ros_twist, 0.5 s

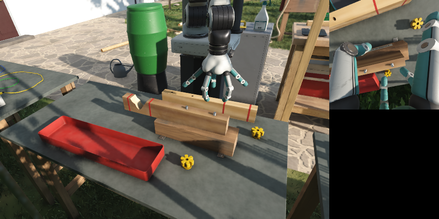R 520 245 206, 0 1 -100, 94 35 0, 91, tips 0 -59 147, 113 -36 129, 30 42 147, -29 40 147, -111 -36 131. Base. Camera 1178 403 584, -72 -41 -56, -46 89 -6

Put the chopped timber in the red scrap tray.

twist: {linear: {x: 0.075, y: -0.221, z: -0.010}, angular: {x: 0.00, y: 0.02, z: -0.41}}
gripper: {position: 0.064}
thumb: {thumb_x: 0.000, thumb_y: 0.031, thumb_z: 0.000}
index: {index_x: 0.000, index_y: 0.000, index_z: 0.000}
middle: {middle_x: -0.010, middle_y: -0.013, middle_z: 0.000}
ring: {ring_x: 0.006, ring_y: -0.008, ring_z: 0.000}
little: {little_x: 0.000, little_y: 0.000, little_z: 0.000}
cmd_vel: {linear: {x: 0.000, y: 0.000}, angular: {z: 0.000}}
